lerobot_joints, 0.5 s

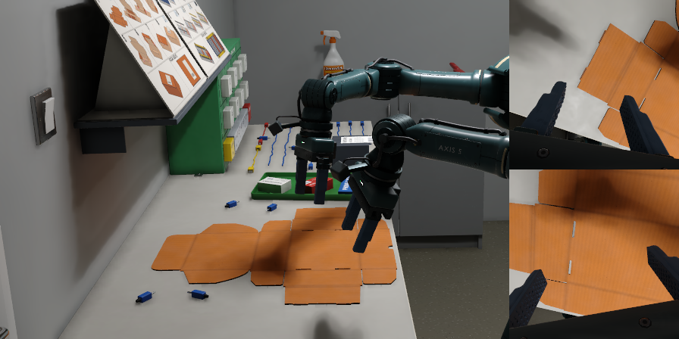R joints 96 32 -90 78 92 -82 44, 580 -150 148, 17 11 -98, 5 -99 -10, 110. L joints 92 34 -87 85 89 -73 51, 577 111 147, 27 -27 -92, -5 -96 27, 60. Torso joints 376. Base. Camera 1041 1395 667, -21 -94 -28, -97 23 -6
{"right_j1.pos": 96.1, "right_j2.pos": 31.6, "right_j3.pos": -90.5, "right_j4.pos": 77.6, "right_j5.pos": 91.8, "right_j6.pos": -82.5, "right_j7.pos": 44.1, "right_grip.pos": 100, "left_j1.pos": 92.3, "left_j2.pos": 34.3, "left_j3.pos": -86.5, "left_j4.pos": 85.1, "left_j5.pos": 89.2, "left_j6.pos": -72.5, "left_j7.pos": 50.5, "left_grip.pos": 54, "t1.pos": 376.3, "forward.pos": 0.0, "left.pos": 0.0, "turn_left.pos": 0.0}

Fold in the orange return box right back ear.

{"right_j1.pos": 96.2, "right_j2.pos": 31.7, "right_j3.pos": -90.5, "right_j4.pos": 77.8, "right_j5.pos": 91.8, "right_j6.pos": -82.5, "right_j7.pos": 44.2, "right_grip.pos": 100, "left_j1.pos": 92.4, "left_j2.pos": 34.3, "left_j3.pos": -86.5, "left_j4.pos": 85.3, "left_j5.pos": 89.1, "left_j6.pos": -72.6, "left_j7.pos": 50.6, "left_grip.pos": 54, "t1.pos": 376.3, "forward.pos": 33.4, "left.pos": -3.4, "turn_left.pos": -14.6}
